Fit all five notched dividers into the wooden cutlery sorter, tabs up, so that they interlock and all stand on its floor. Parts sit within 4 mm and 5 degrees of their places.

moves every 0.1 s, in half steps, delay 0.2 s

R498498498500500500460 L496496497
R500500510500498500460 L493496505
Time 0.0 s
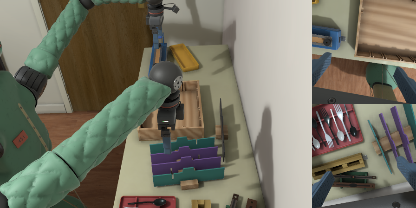C538 R495670425500600500514500599110e405632337 L488667579500600500486500401110e393638659

R503506529500496500460 L485496514
R509518552500494500460 L477496528e499540518
R513532572500492500460 L466496541
R516546582500490498500e555512553 L460498552
R515556584500490498500e557516555 L453496555
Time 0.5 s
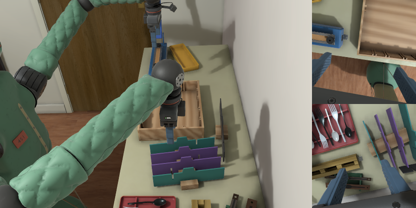C538 R497672433500600500511500599049e409632341 L485667583500600500486500401110e392641662

R514562580502490498500e559522555 L449496558
R514568578502490500500e561530556 L448496560
R513574574500490500500e559534555 L453496557
R513576574500490500500e557534557 L458496551
R514576570500492500500e553536556 L464496540e485546516
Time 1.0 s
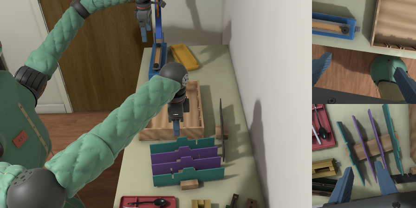C538 R501688454500600500502500600038e421635353 L473667598500600500486500401110e382655671

R512578569502492498500e552540558 L472496530e492540513
R511574563502492498500e549540556 L483498517
R510568555500492498500 L491494506
R508556544500494500500
R504540531
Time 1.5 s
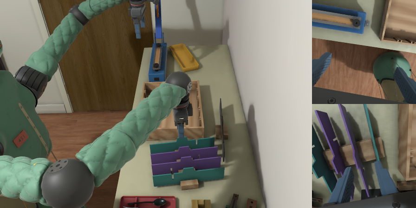C538 R505709472500600500494500600038e433643365 L467667607500600500486500401110e376666675

R501520518
R497506506
hold
hold
hold
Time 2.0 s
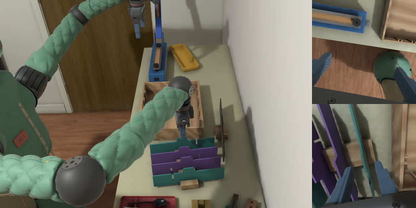C538 R506717478500600500492500600038e438648372 L466667607500600500486500401110e376666675

hold
hold
R496494497 L497494495
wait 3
R498500498 L496496499
R498514498500498498500
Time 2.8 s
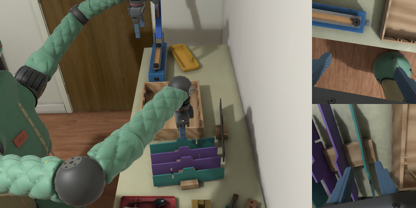C538 R506716478500600500492500600038e438648371 L466666607500600500486500401110e376666675

R498530500
R498544500
R498548500500500500486e516530513
R498540500e512522512
R498526498
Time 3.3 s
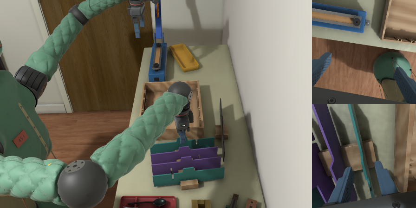C538 R506724478500600500491500600038e439651371 L466666607500600500486500401110e376666675

R498512498
hold
hold
R496496499500500500476
hold
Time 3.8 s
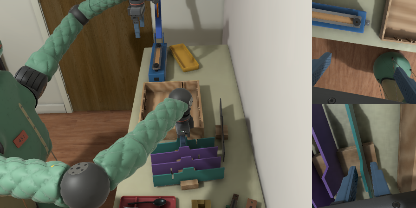C538 R506729478500600500491500600024e440653371 L466666607500600500486500401110e376666675

hold
R498496498
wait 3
R498484500
R498468500
R498444498
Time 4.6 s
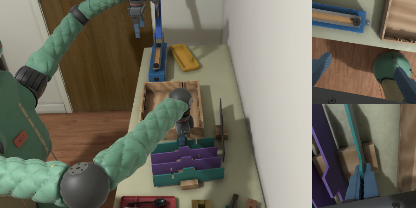C538 R506729478500600500491500600003e440653371 L466666607500600500486500401110e376666675

R498426498
R497406504e495464515
R496402513e497458526
R493420550500502500500e511466553
R491454584500504500500e526484578
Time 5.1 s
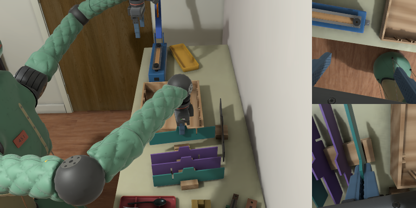C538 R506712479500600500491500600003e438647372 L466666607500600500486500401110e376666675

R488480608500504500500e533494596
R488490612500504500500e533498599
R486496611500504500500e530502601
R487494607502506498500e528504601
R487496607e526508602
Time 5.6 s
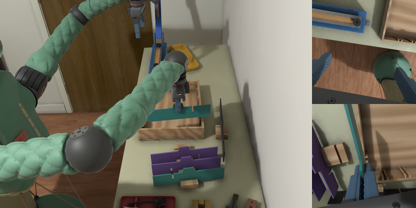C538 R504703503500600499495501600003e442640389 L467667607500600500486500401110e376666675

R486496609500504498500e523510608
R488498610500504500500e518510611
R488498612500506500500
R488496612
R486496609502504498500
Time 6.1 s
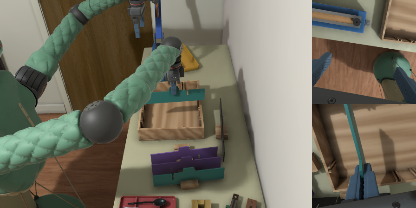C538 R501703531500600500499500600003e447639414 L466666607500600500486500401110e376666675

R487500607502504498500
R488508601500506498500e499524616
R489522585e498528599
R491532563e502536578
R494536531502502500500e506536546
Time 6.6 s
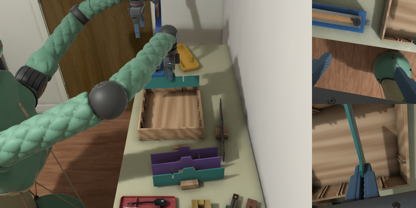C538 R498705560500600499503501600003e448641441 L466666607500600500486500401110e376666675

R497532508
R499516496
hold
hold
hold
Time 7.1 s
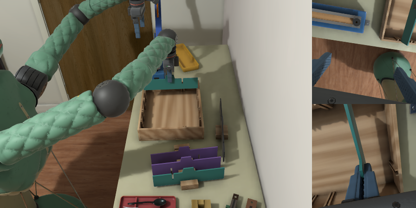C538 R498713566500600500504500600003e448646449 L466666607500600500486500401110e376665675

hold
hold
R498498498
R498502500
R500506502
R500508500
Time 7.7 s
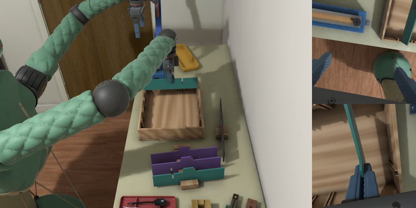C538 R498713566500600500504500600003e448646449 L466666607500600500486500401110e376665675

R498508500
R496508497
R496508497
R498508498
R498508498
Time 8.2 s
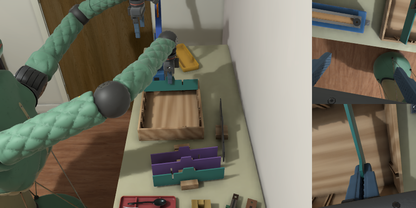C538 R498715567500600500504500600003e449647449 L466666607500600500486500401110e376665675

R498508498
R498508498
R496508497
R496508499
R498508498
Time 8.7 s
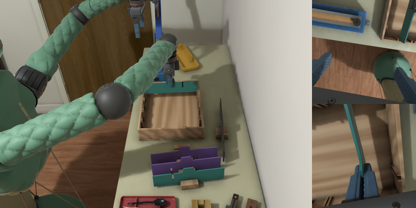C538 R498718566500600500504500600003e449649449 L466666607500600500486500401110e376665675

R498508498
R498510498
R496510499
R496510499
R498508498
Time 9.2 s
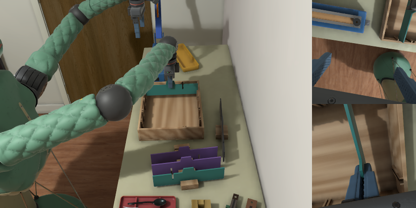C538 R498721566500600500504500600003e450651449 L466666607500600500486500401110e376665675

R498508498
R496508497
R496508499
R498508498
R498508498
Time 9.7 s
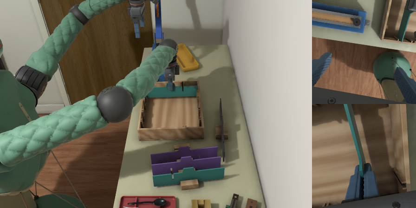C538 R498725566500600500504500600003e450652449 L466666607500600500486500401110e376665675

R498508498
R498508500
R498508500
R496508497
R496508497
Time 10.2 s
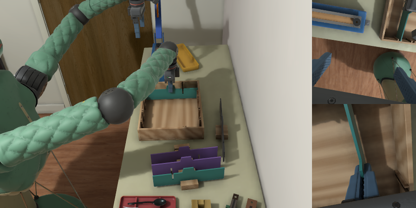C538 R498728566500600500504500600003e451654449 L466666607500600500486500401110e376665675

R498506498
hold
hold
R498496498
hold
hold
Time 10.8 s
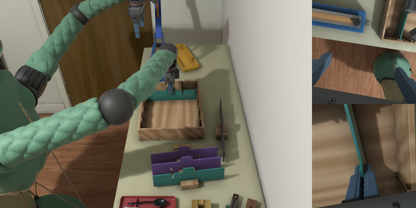C538 R498730566500600500504500600003e451655449 L466666607500600500486500401110e376665675

hold
hold
R496498499500500500513
hold
hold
R498496498
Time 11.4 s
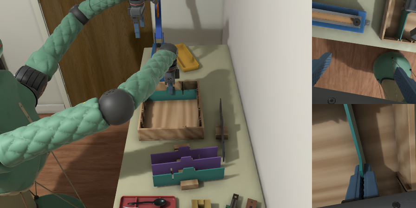C538 R498730566500600500504500600003e451655449 L466666607500600500486500401110e376665675

R498490498500500500522
R498472498
R499450496
R498424487
R499414471500498498500
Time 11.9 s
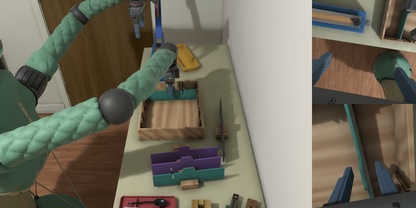C538 R498728566500600500504500600038e451654449 L466666607500600500486500401110e376665675

R501428437
R505454407500498500500e503482429
R510478388502496502500e504492411
R509492386
R508496390500498500500
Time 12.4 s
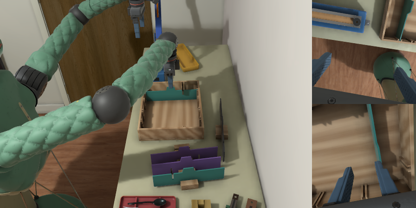C538 R499712555501600500503500600038e449645438 L466666607500600500486500401110e376665675

R506496389498498500500
R506496389498496500500
R507496385e491506415
R509496386500496502500e489506417
R508496388e486508420
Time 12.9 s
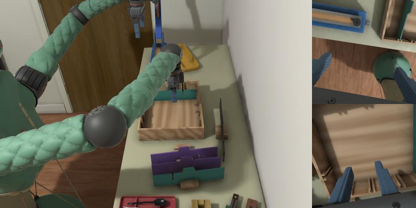C538 R501711527501600500500500600038e448644411 L466666607500600500486500401110e376666675

R508498388500496500500e484512420
R508498388e482514421
R509496386500498500500e479514423
R506496389500498502500e477514427
R506496389500496500500e476514431
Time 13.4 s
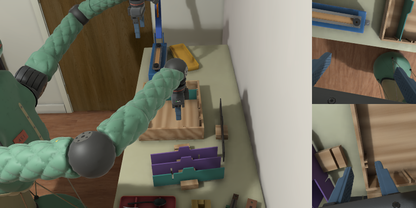C538 R504711497500600501497499600038e443644386 L466666607500600500486500401110e376666675

R508496388e474516430
R508498388500496500500e473518434
R508500390e473518438
R508500388498498500500e470516440
R507502394498498500500e472520444
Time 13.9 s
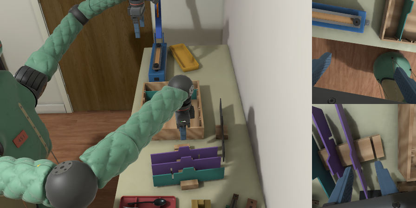C538 R507711469500600501494499600038e434646364 L466666607500600500486500401110e376666675

R506512401500496500500e475526449
R503522415e479528458
R502528445
R501528474
R499516492
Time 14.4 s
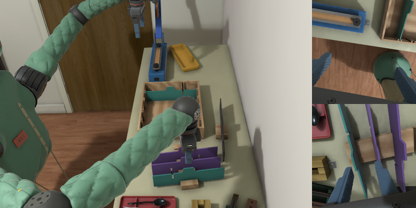C538 R509714443500600501492499600038e424650348 L466666607500600500486500401110e376666675

hold
hold
R496512497
R497528495498500500500
R497542495
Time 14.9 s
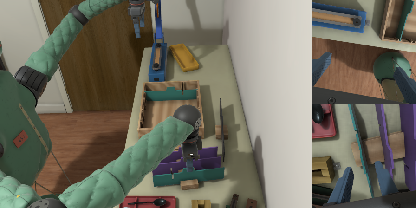C538 R509718439500600500492500600038e423652346 L466666607500600500486500401110e376666675

R498542498500500500486
R498534500
R496522499
R496508499e510506510
Re508500510
